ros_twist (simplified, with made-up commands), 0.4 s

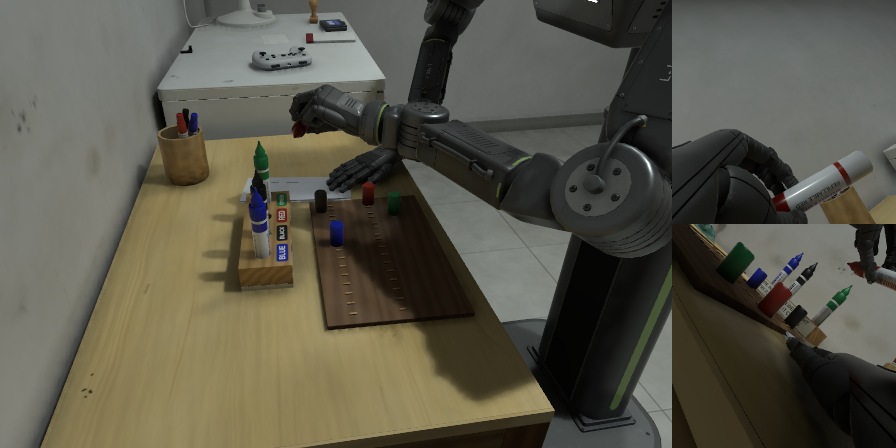R 370 -151 707, 35 21 -91, 79 45 41, 25, tips 46 87 63, 23 121 81, 4 129 86, -15 122 82, -34 103 72. L 487 -82 905, 62 -55 -56, -57 18 -80, 15, tips 13 -26 104, 20 -53 105, 6 -53 105, -9 -35 47, -18 -35 43. Base. Camera 555 682 1195, -13 -83 -54, -99 16 -1

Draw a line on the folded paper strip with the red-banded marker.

right_twist: {linear: {x: 0.000, y: -0.001, z: 0.000}, angular: {x: 0.00, y: 0.00, z: 0.00}}
right_gripper: {position: 0.024}
right_thumb: {thumb_x: 0.000, thumb_y: 0.000, thumb_z: 0.000}
right_index: {index_x: 0.000, index_y: 0.000, index_z: 0.000}
right_middle: {middle_x: 0.000, middle_y: 0.000, middle_z: 0.000}
right_ring: {ring_x: 0.000, ring_y: 0.000, ring_z: 0.000}
right_little: {little_x: 0.000, little_y: 0.000, little_z: 0.000}
left_twist: {linear: {x: -0.017, y: -0.118, z: -0.073}, angular: {x: -1.17, y: 1.11, z: 0.16}}
left_gripper: {position: 0.000}
left_thumb: {thumb_x: 0.000, thumb_y: 0.000, thumb_z: 0.000}
left_index: {index_x: 0.000, index_y: 0.000, index_z: 0.000}
left_middle: {middle_x: 0.000, middle_y: 0.000, middle_z: 0.000}
left_ring: {ring_x: 0.000, ring_y: 0.000, ring_z: 0.000}
left_little: {little_x: 0.000, little_y: 0.000, little_z: 0.000}
cmd_vel: {linear: {x: 0.000, y: 0.000}, angular: {z: 0.000}}
